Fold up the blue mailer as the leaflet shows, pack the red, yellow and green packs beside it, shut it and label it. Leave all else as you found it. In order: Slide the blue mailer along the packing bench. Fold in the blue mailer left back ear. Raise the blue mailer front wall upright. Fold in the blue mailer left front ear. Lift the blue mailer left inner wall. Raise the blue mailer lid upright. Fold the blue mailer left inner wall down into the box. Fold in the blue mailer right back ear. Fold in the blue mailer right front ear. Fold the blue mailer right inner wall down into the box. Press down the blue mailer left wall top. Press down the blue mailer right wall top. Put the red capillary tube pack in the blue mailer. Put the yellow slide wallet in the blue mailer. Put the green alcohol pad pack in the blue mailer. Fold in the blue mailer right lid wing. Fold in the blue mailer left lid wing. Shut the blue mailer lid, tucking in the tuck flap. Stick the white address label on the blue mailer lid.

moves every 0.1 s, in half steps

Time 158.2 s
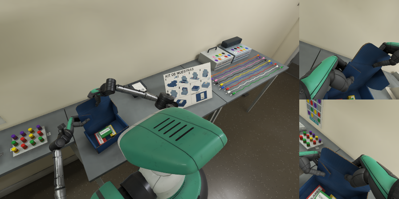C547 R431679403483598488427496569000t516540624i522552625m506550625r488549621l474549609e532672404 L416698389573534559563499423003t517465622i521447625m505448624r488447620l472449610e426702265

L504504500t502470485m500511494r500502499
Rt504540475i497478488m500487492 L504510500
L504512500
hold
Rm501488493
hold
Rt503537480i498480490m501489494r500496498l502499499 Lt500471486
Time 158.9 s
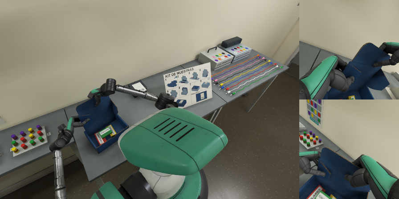C547 R431679403483598488427495568000t516540624i521552625m504550625r488550621l474549609e532672404 L416699389573534560563500423003t517465622i521447625m504448624r488448619l472450609e427702265

R498496501t501518493i499491496m500495498r500498499l501499500
R498490501t500499500i501500500m499500500r501500500l499500500
R498488501i501501500m499501500r500501500l500501500 Lt499471486m501511493
Rt500499500i500502500m500502500r500502500l500503500
Rt500500499i500502499m500503499r500503500 L506510499
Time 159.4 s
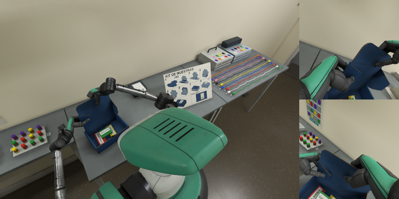C547 R431677403482598488428495569002t515536625i522554625m504552626r488551621l474551609e532671404 L416699389573534560563500423003t517465622i521448625m509448624r488448619l472450609e427702265

Rt501498499i500504500m500504500r500504500l500504500 L506510499
R500488496505504497500t500493499i500510500m500511500r500509500l501510500 L507510497
R501470484512508492500t500492500m500510500r500509500l499512500 L507510497i497525486m496512493
R502460475515510491500t500493500r500509500l500507500 L507510497
R501460473515510491500t500501500i499500500m500498500r499500501l498502500 L507510497
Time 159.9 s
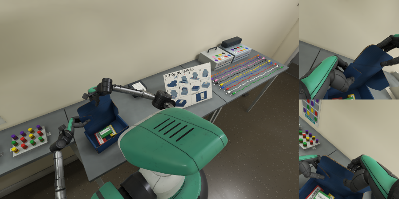C547 R431671399487599498431493572022t515526624i522563625m504564625r488563621l474563609e528667403 L417699388573534559563500422003t517466622i522449625m509449624r488448619l472449610e427702264

R501472484512506492500t500507500i499496500m500495500r499496501l499496500e478468495 Lt499469485m496512492r500501500l501501499
R502488495m500495500 L504510500
R501498502t500505500i500496500m500495500r500494500l500495500
Rt500504500i500496500m500495500r500494500l500495500 Lt499469485i497523487m497513492r500502499l502502499
Rt500503500i500496500m500495500r500494499l500495500
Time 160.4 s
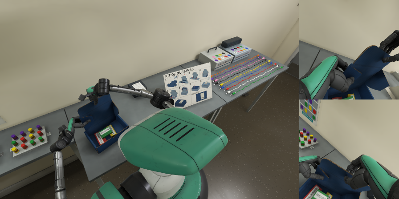C547 R431669398490599502432492573006t515535624i521557625m504555626r487554622l472556609e525663402 L417698388573534559563500422003t516467622i521449624m505449623r488448619l473449609e427702263

Rt500504500i500496500m500494500l500496500
Rt500504500i500496500m500496500 Lm502511494
Rt500499500i500495500
Rt501510497i500495498m500496498r501495500l500496500
Rt503527488i499488494m501492495 Lt499469486m501512493
